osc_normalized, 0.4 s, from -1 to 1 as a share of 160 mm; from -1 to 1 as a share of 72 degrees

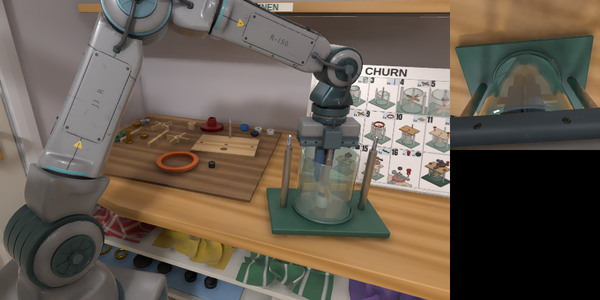R 330 -428 77, -1 -1 -100, 14 -99 1, 4. Base. Camera -259 -333 390, 89 17 -42, 19 -98 0

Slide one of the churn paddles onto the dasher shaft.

[0.001, -0.001, -0.022, 0.000, 0.000, 0.000, 1.00, 0.000, 0.000, 0.000]
